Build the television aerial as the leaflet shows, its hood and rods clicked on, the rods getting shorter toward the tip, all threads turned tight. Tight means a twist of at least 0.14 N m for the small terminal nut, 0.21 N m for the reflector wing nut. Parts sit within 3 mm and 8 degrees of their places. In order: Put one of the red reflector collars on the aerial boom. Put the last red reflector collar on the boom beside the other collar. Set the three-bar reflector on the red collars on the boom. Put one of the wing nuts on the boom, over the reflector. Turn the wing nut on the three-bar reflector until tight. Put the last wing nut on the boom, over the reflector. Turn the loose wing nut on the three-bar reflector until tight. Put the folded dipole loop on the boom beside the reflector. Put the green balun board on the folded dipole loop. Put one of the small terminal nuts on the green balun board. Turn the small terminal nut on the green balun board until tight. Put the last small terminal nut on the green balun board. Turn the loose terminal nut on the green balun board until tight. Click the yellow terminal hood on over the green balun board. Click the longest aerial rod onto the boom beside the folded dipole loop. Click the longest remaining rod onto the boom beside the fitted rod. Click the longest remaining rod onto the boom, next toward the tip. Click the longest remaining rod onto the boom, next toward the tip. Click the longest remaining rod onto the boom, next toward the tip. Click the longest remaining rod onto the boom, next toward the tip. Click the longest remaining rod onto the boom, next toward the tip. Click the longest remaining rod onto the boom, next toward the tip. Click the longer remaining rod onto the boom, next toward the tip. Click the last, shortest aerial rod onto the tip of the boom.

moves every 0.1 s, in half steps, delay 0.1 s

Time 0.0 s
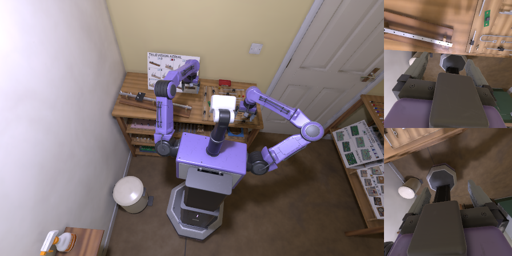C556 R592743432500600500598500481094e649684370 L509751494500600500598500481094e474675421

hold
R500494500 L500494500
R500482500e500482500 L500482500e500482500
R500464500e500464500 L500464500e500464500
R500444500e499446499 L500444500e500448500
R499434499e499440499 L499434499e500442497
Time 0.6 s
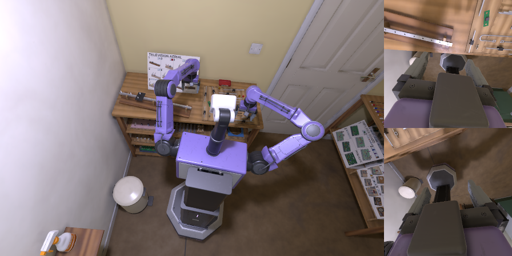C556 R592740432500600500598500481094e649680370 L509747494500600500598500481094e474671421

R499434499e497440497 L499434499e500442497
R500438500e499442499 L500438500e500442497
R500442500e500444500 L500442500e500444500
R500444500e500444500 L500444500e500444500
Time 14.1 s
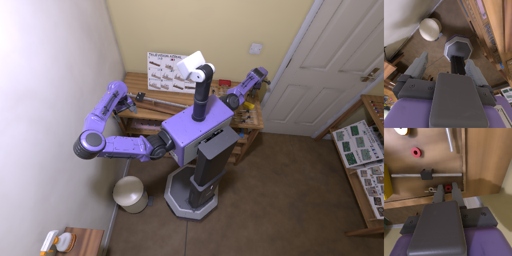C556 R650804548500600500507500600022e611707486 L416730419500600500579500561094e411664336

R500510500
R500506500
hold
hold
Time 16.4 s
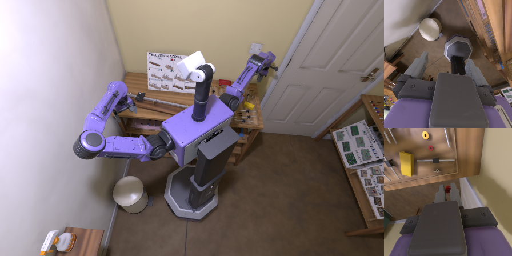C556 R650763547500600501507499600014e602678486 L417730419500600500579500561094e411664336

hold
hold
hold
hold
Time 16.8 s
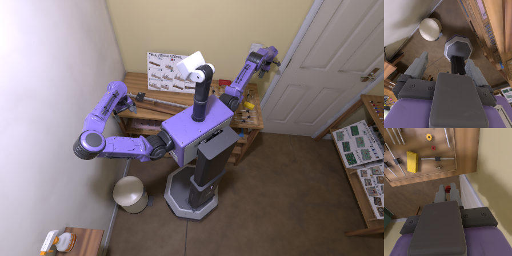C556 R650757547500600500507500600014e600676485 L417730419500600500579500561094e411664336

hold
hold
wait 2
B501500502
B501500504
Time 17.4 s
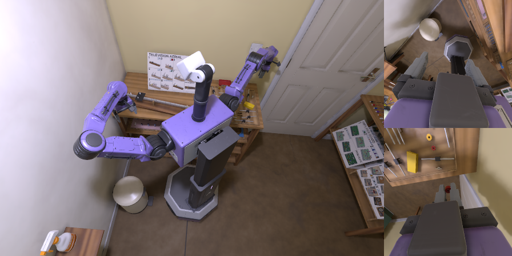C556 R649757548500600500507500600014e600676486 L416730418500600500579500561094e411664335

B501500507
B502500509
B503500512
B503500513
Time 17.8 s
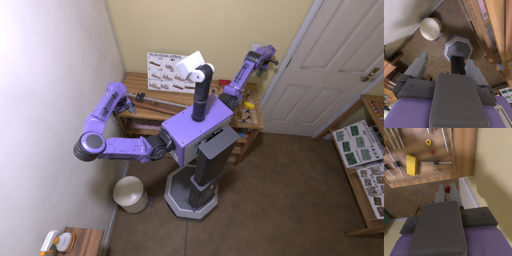C556 R645757551500600500505500600014e598676487 L415730416500600500578500563094e412664334

B502500514
B502500516
B503500517
B503500518
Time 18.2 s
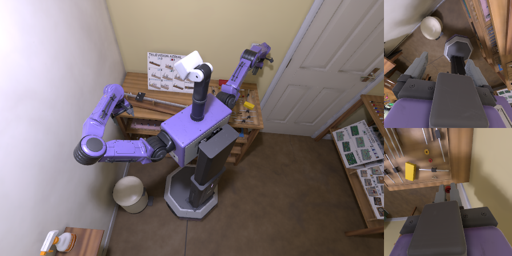C556 R637757557500600500500500600014e592676491 L413730413500600500575500566094e413664330

B503500517
B503500517
B503500516
B502500514
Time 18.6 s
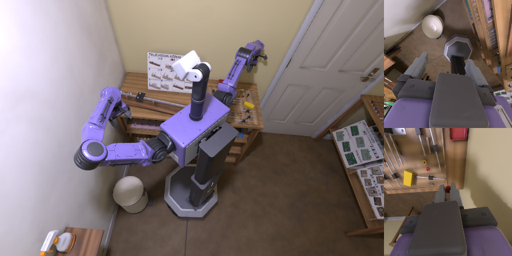C556 R627757564500600500495500600014e586676496 L411730408500600500572500570094e415664325

B502500513
B502500511
B501500509
B501500506
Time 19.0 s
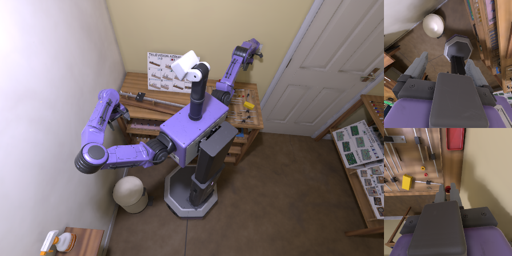C556 R620757568500600500492500600014e581676499 L409730405500600500569500572094e416664322

hold
hold
B500500502
B500500504
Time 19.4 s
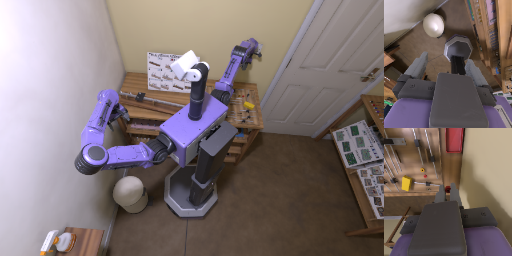C556 R619757569500600500491500600014e579676499 L409730404500600500569500573094e417664321

B500500506
B501500506
B502500508
B502500508
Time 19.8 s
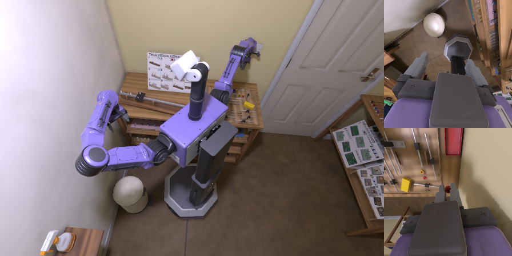C556 R616757570500600500489500599014e578676500 L409730402500600500567500574094e418664320

B501500508
B501500508
R501498499 B501500508
B501500507
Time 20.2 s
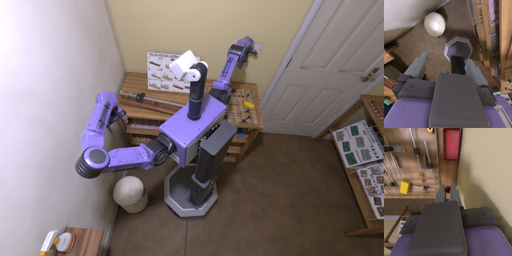C556 R610757573500600500487500599014e574676502 L408730400500600500565500576094e419664318

B501500506
B501500505
hold
hold
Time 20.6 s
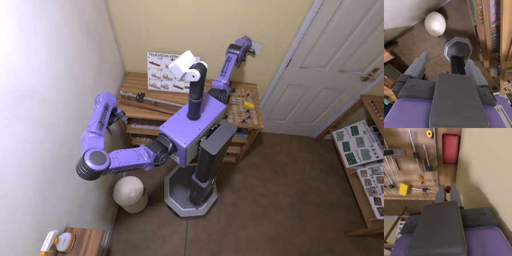C556 R607757574500600500486499599014e572675503 L407730399500600500564500576094e419664316

hold
R500500500500500500500
hold
hold
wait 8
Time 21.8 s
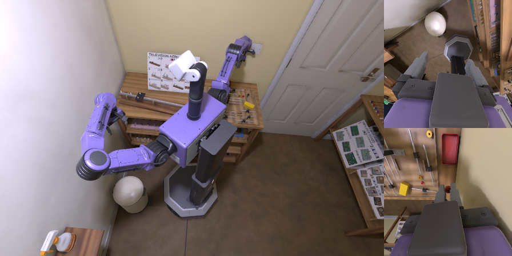C556 R607757574500600501486499599014e572675503 L407730399500600500564500576094e419664316

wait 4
R491502473e476472493
R475504443e449446485
R449506413e424420473
R421506398e413412462
R387510403
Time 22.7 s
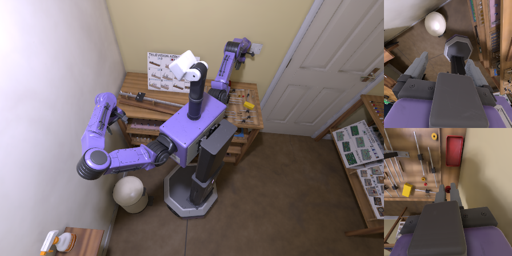C556 R603758566500600501486499599014e562665500 L407730399500600500564500576094e420664317

R360516418497500500500
R340520435
R331524446
R327524450e402468464
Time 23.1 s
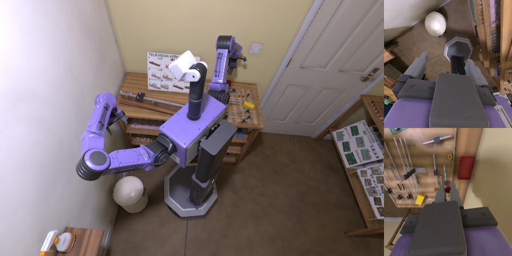C556 R582760554500600501486499599014e548655493 L407730399500600500564500576094e420664317

R324524450e402476464
R324522450e402482462
R324522450e407488459
R325522452e410494459
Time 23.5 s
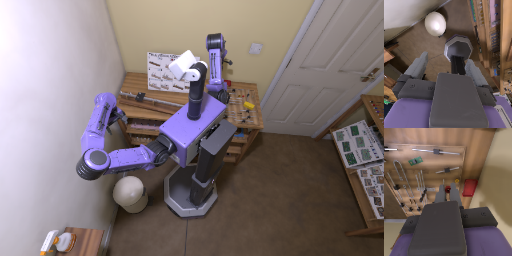C556 R558763547501600501486500599014e536652489 L407730399500600500564500576094e419664317

R325524452e412500458
R325524452
R331524452
R351520458
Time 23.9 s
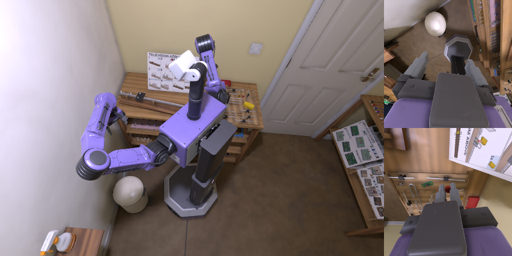C556 R531767540501600500486500599014e521652482 L407730399500600500564500576094e419664316

R378516465
R418510479
hold
hold
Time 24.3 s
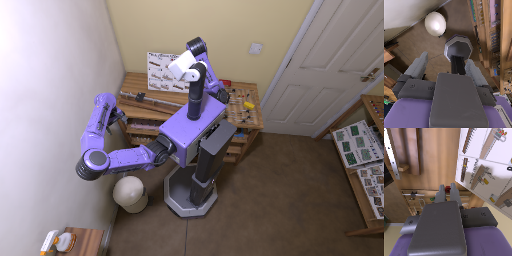C556 R511770534501600500486500599014e512653477 L407730399500600500564500576094e419664316

hold
hold
hold
B500500501
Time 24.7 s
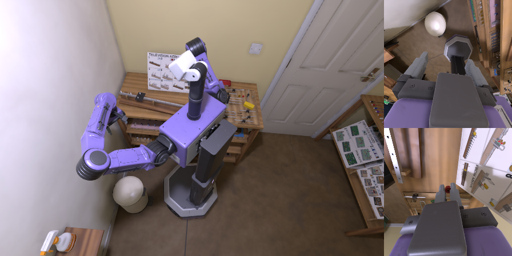C556 R508770533500600500486500599014e511654476 L407730399500600500564500576094e419664316

B501500507
B503500520
R499500499 B504500535
R496500499 L497502497 B506500549
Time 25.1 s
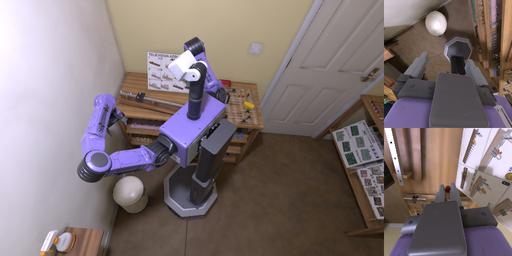C556 R500770533500600500481500598014e506654477 L406730394500600500560500580094e422664312

R494498497 B507500560
L499500496 B509501569
B509501574
R499500499 B510501576
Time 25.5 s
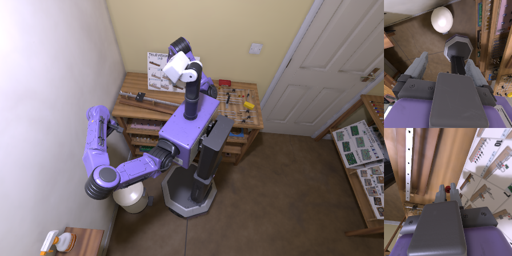C556 R473770530500600500465500594014e492654475 L404730376500600500547500588094e431664301

L501500499 B510501576
B509501573
B508501567
B507500558
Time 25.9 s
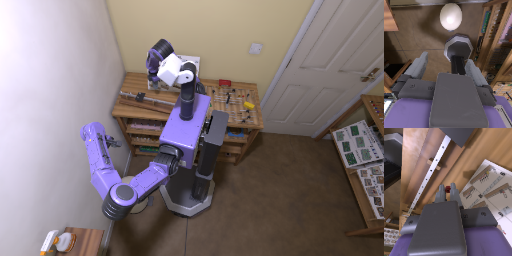C556 R437770517500600500444500583014e465654467 L405730351500600500525500597094e453664283

B506500546
R503500503 L500498503 B504500533
B502500519
R504500504
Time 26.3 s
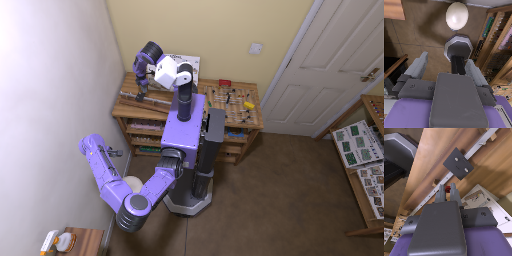C556 R423770509500600500436500577014e456654463 L408730341500600500515499599094e461664278

L501500504
hold
hold
hold
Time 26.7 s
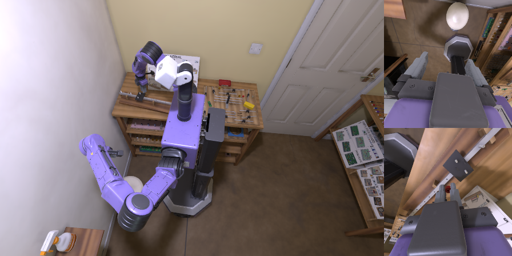C556 R423770509500600500435500576014e455654462 L408730341500600500514500599094e462664278

L499500499
hold
hold
hold
R472502508500486500500
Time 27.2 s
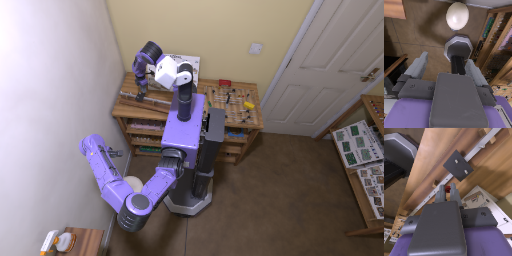C556 R423770509500600500435500576014e455654462 L408730341500600500514500599094e462664278

R438504516500470500500
R393508528500448500500
R361512534500432500500e448566544
R339516541501422501500e443584553
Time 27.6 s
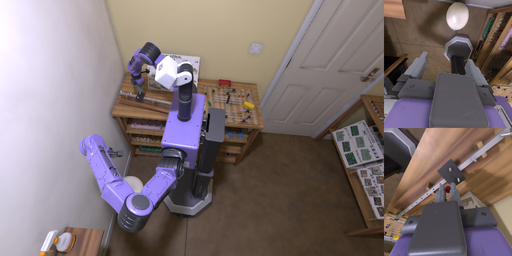C556 R413771511501600500423501564014e453657465 L408730341500600500514500599094e462664278

R331516544500420503500e441600557
R334516544500436503500
R347518540500456503500
R385528531
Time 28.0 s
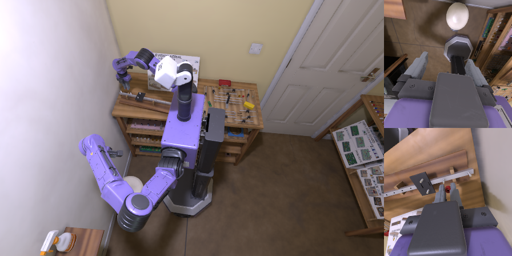C556 R384774519501600499404501527014e441676476 L408730341500600500514500599094e462664278

R428536520
R463534511
R482522504
R493512501501500501500
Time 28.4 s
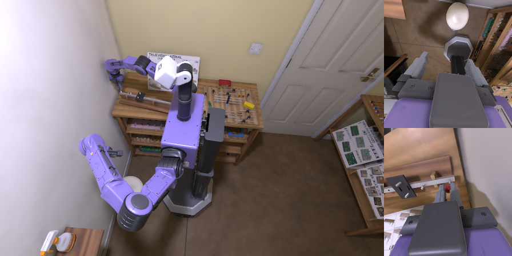C556 R374779521500600499403501523014e438688480 L408730341500600500514500599094e462664278

hold
hold
hold
R500500500
hold
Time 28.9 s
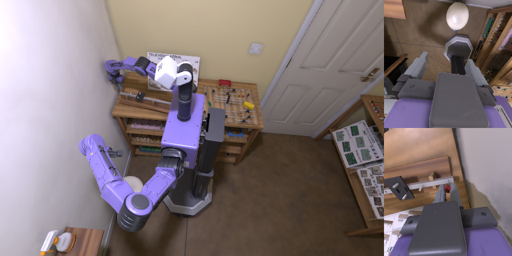C556 R374779521500600500403500523014e438689480 L408730341500600500514500599094e462664278

hold
R499504499
R499510499
R499514499
R500514500
R500514500
